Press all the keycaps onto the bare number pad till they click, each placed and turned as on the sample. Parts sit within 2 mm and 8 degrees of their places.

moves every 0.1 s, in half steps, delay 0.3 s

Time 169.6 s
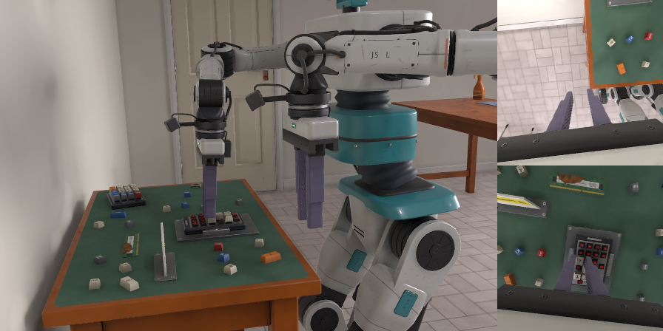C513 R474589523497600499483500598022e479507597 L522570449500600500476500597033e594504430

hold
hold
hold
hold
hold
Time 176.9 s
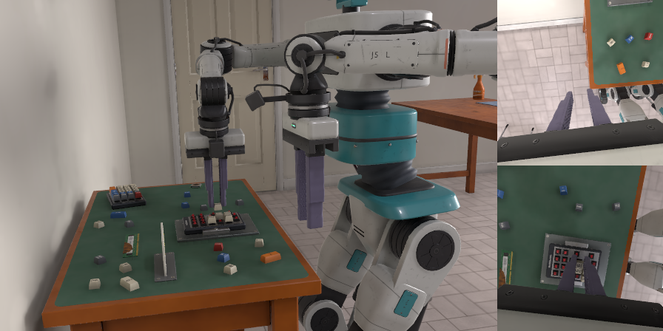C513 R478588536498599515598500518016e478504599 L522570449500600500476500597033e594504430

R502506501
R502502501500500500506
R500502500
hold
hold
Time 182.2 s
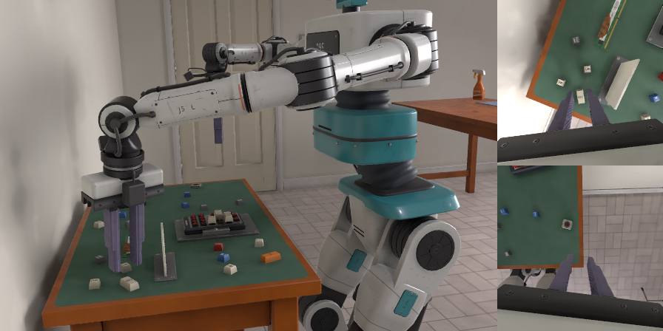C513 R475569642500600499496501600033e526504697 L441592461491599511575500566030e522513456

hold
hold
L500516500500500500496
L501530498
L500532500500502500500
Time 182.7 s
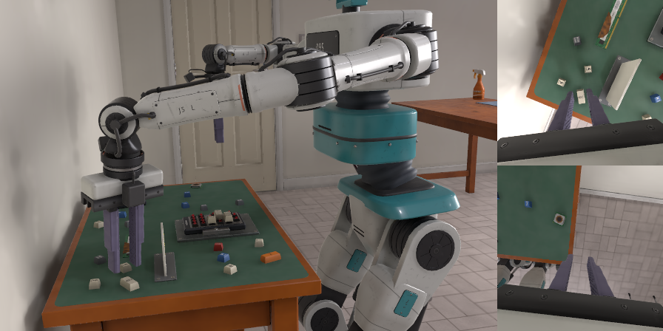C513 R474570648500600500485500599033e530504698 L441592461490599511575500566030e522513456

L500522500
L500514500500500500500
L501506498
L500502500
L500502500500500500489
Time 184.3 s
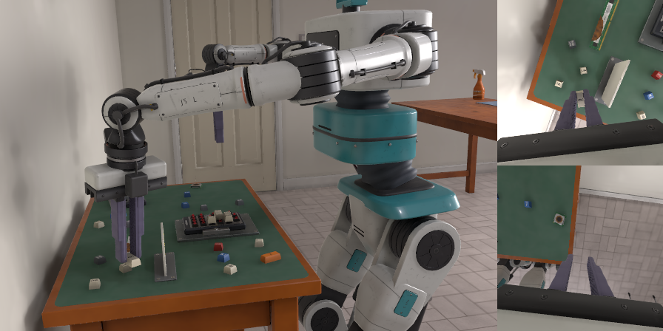C513 R474570648500600500485500599033e530505698 L443586464491599511578501562016e524509453

L562478594501520498500
L569506604501518498500
L570530607501520498500
L568542606503520499500e500508500
L569548604504518497500
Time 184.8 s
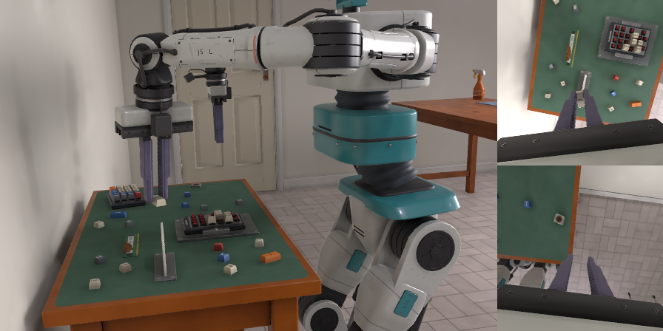C513 R474570648500600500485500599033e530505698 L455566482492599512588501548016e531500446

L571546605501518498500
L571546605501520498500
L566546600503520499500
L554540583503516499500
L542532564501512498500
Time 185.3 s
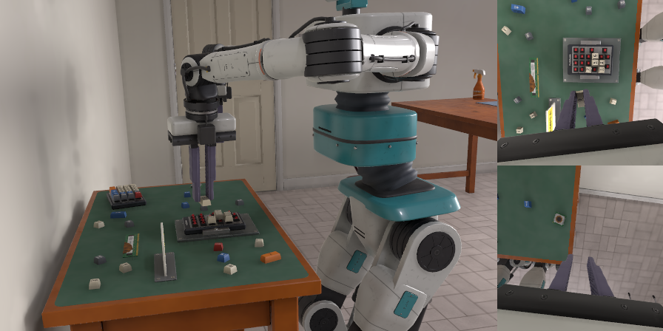C513 R474570648500600500485500599033e530505698 L475577510495599513595501532016e530503447

L526524538501508498500
L512518517
R500500500 L504510504502502501500
hold
hold
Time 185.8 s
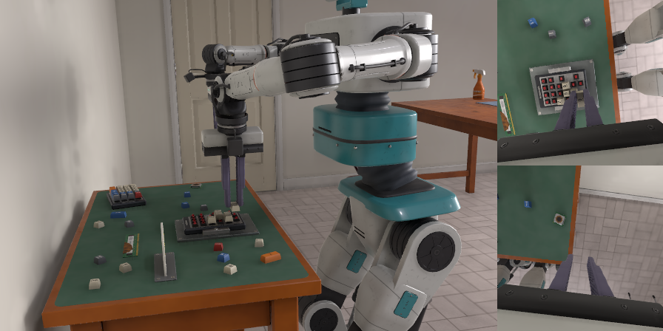C513 R474570648500600500485500599033e530505698 L488587530497599514598500519016e523508454

hold
L500504500
L500510500
L499512502
L499508502
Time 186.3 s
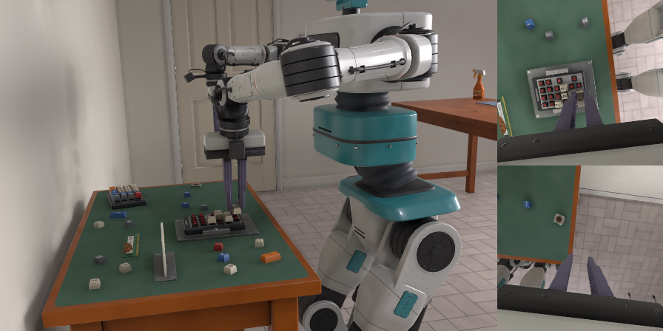C513 R474570648500600500485500599033e530505698 L489588530497599515598500518016e523509454

L500506500
L500504500500500500506
hold
hold
hold
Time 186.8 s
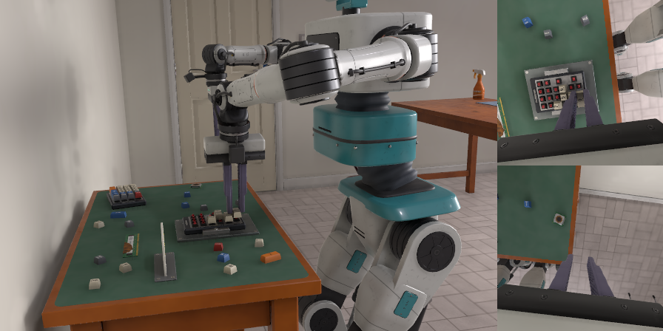C513 R474570648500600500485500599033e530505698 L489590531497599515598500518016e523510454

hold
hold
L501498498496500498500
L503494490484500496500
L502490483473500495500e464468540
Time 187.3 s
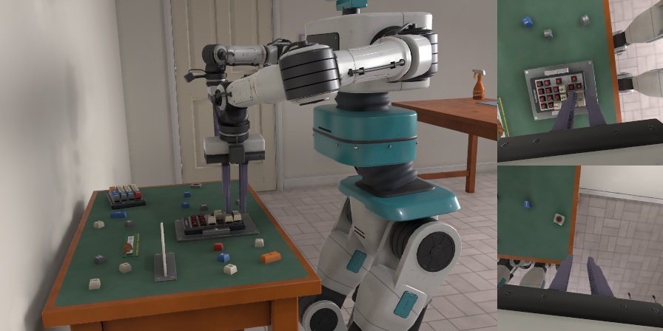C513 R474570648500600500485500599033e530505698 L488590531497599514598500518022e523510454

Re502494501 L502492487479500496500e473476531
hold
L501500498498500499500
L501502498500500500478
hold
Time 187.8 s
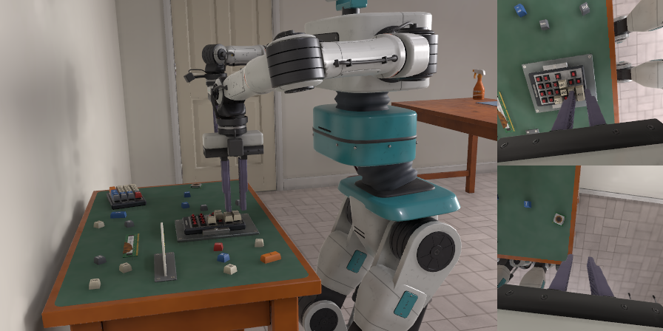C513 R474570649500600500485500599033e530505698 L489589528500600501598500518022e518506460

L500498500
hold
L500500500
L500506500
L500510500
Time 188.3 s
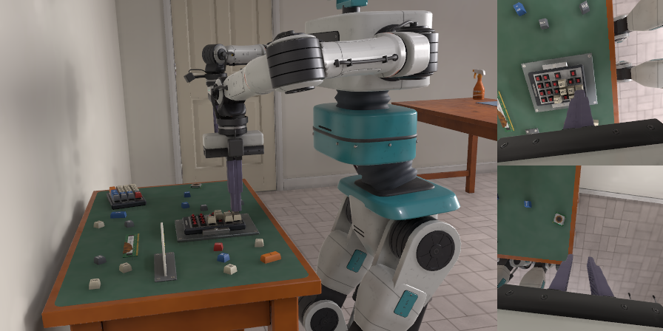C513 R474570648500600500485500599033e530505698 L489589528500600500598500518000e518506460

L500514500
L502518501
L502518501
L502524501
L502526501
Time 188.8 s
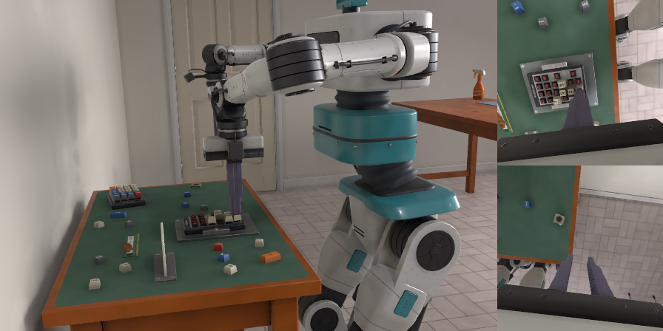C513 R474570648500600500485500599033e530505698 L489590528500600500598500518000e518507460

L502526501
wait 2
L502506501
L503488499501496498531
L505480494503468499500
L507480486504436502500
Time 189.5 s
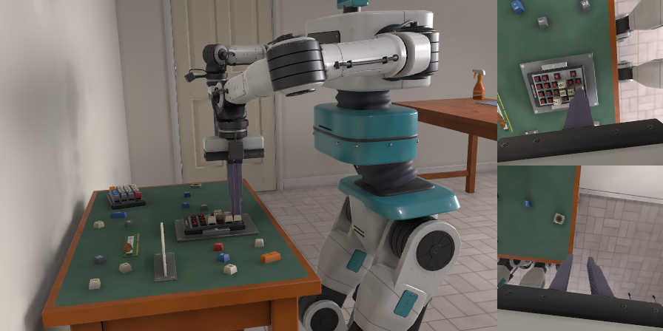C513 R474570648500600500485500599033e530505698 L489591528499600500598501518000e517508460

L510490476504416502500e522492473
L512496468504404502500
L514498462503400504500
L515500461502398505500
L515502461502398505500
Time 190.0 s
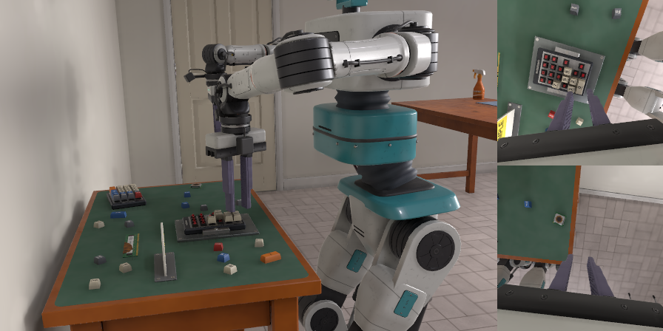C513 R474570648500600500485500599033e530505698 L490587525499600502583500556031e521506456

L514502462502398505500e531502473
Re500502500 L514504462500398504500e526502479
L515506461498398504500e522508482
Re500506500 L516508459498398504500e521510486
L516506459497398505500e517504488
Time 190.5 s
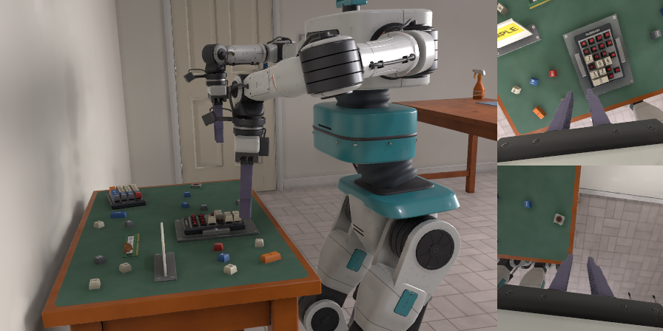C513 R474570648500600500485500599033e530504698 L495587513492600500492500600031e530508447

L518510460496398503500
L516510463496402503500
L513512473495416502500
L511512483496434500500
L504510491498456499500
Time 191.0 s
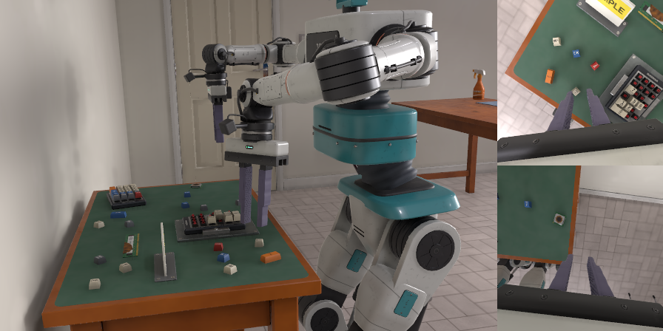C513 R474570648500600500485500599033e530505698 L499589503493599491419500559031e535510443

L502506496500474500500
L501502498
hold
L500502500500500500500
hold
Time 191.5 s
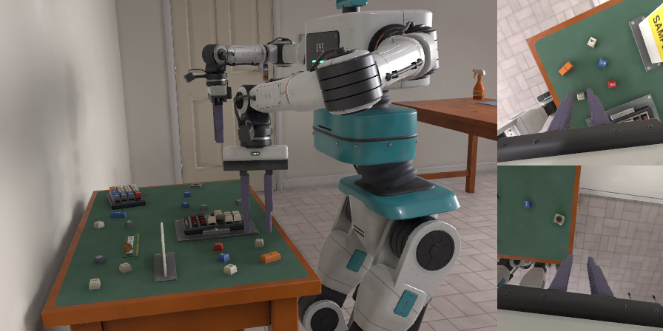C513 R474570648500600500485500599033e530505698 L501592499499599486400500507031e536513443

L500502500500500500495
L502514501e496500503
L502528501500498500500
L500528500
L500522500
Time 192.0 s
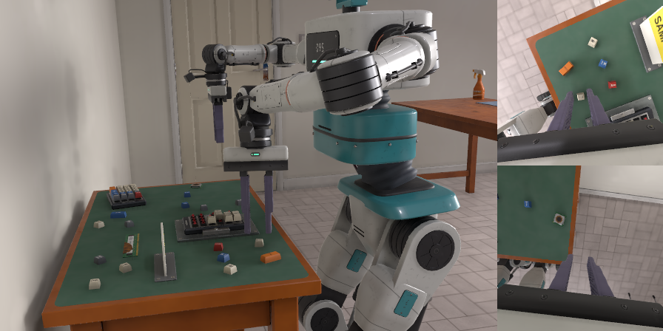C513 R474570648500600500485500599033e530505698 L501592499499599486400500506031e536513443

L500514500
L498506499
L500502500
L500502500
L500500500500500500488
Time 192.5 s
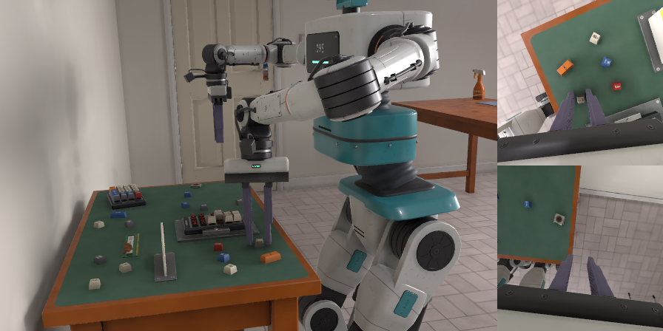C513 R474570648500600500485500599033e530505698 L501598499499599486400500506026e536516443

L500500500
hold
hold
hold
hold
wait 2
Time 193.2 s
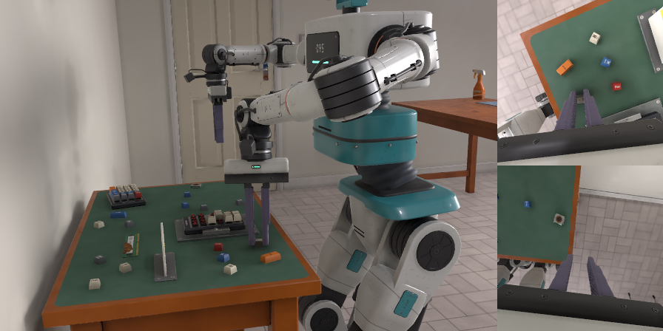C513 R474570648500600500485500599033e530505698 L501598499499599486400500506016e536516443

L500482500
L499466502500504500500
L493468514499532502500
L486480529500562500500
L481484538498584499500e474480516
L480480544500596500500e476476517
L481478546500602500500e479476514
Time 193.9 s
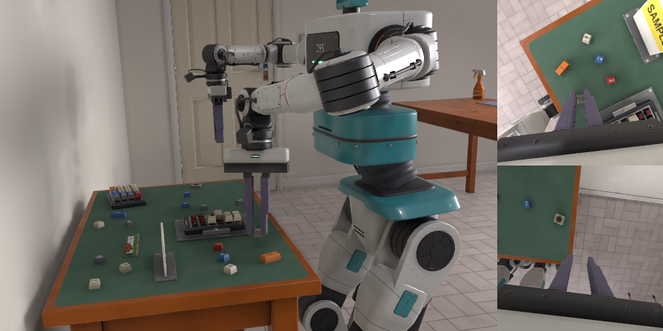C513 R474570648500600500485500599033e530505698 L500593501496599486402500522016e535514443

L481480546500602500500
L480484548500602500500
L479486550500602500500
L482492549501602498500e484488514
L481496551501602498500e479484519
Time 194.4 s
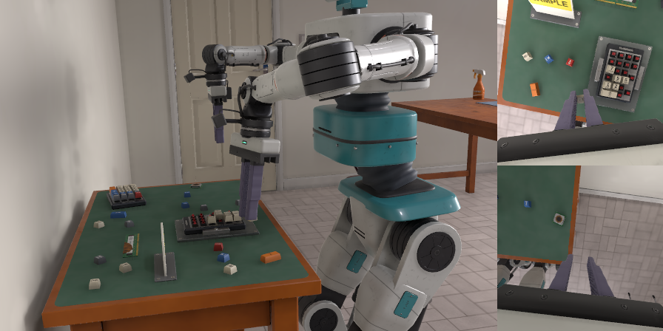C513 R474570648500600500485500599033e530506698 L495588513487599494458500591016e529508447

L481498551502602501500
L485500553502602501500
L486500551500602500500
L486502546499600502500
L489504535501584503500e479498525
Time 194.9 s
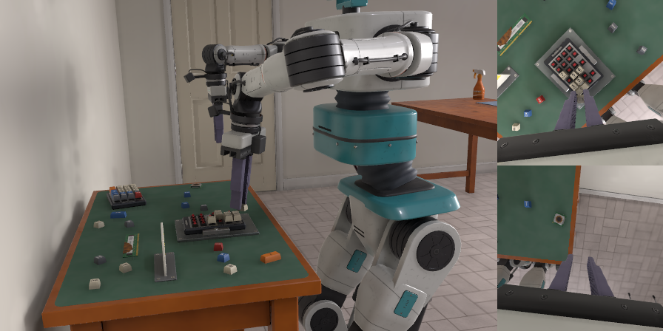C513 R474570648500600500485500599033e530505698 L490586527488599508551500586016e524505452

L495508524502566501500
L498508513500544500500
L499506506500526500500
L499504502500512500500
hold
